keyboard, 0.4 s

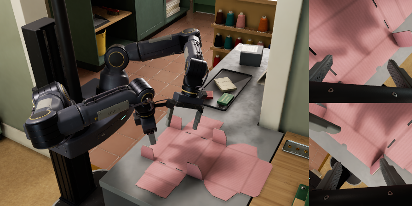R -46 785 1006, 10 96 27, 16 25 -95, 72. L 70 807 1077, -26 90 -35, -91 -35 -23, 105. Base. Camera 888, -2 55 84, 100 4 0

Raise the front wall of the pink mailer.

R> a15 f6 s17 k16 q35 l4 L> d31 f36 s21 k5 e33 l15 z5
